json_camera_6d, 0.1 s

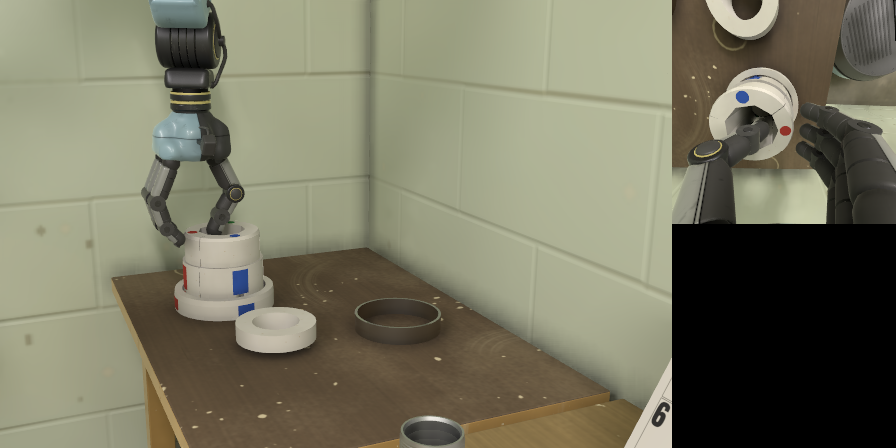R -218 2 1203, -2 97 24, -93 7 -37, 40, tips 0 -32 176, 30 29 178, 0 32 178, -30 29 178. Camera 1206, 0 -97 -24
{"arm": {"position": [-0.218, 0.002, 1.203], "rotation": [0.378, 0.230, -0.897, -0.926, 0.073, -0.371], "gripper": 0.040, "thumb": [0.000, -0.032, 0.176], "index": [0.030, 0.029, 0.178], "middle": [0.000, 0.032, 0.178], "ring": [-0.030, 0.029, 0.178]}}

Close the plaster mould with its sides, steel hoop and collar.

{"arm": {"position": [-0.203, -0.026, 1.191], "rotation": [0.361, 0.232, -0.903, -0.932, 0.069, -0.355], "gripper": 0.050, "thumb": [0.000, -0.039, 0.176], "index": [0.030, 0.036, 0.178], "middle": [0.000, 0.038, 0.178], "ring": [-0.030, 0.037, 0.178]}}
